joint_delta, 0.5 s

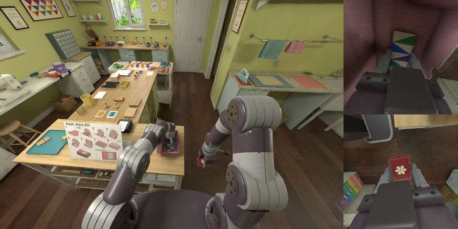R joints 1 15 20 132 0 13 -94, 319 -193 202, 0 0 -100, 100 6 0, 55. L joints -20 74 17 48 0 42 20, 543 12 19, -1 0 -100, 0 -100 0, 51. Torso joints 877. Base. Camera 25 -1 876, 72 0 -70, 0 -100 0

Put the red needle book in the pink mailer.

R500500500500500500500490 L500503500498500500500512 B500500500
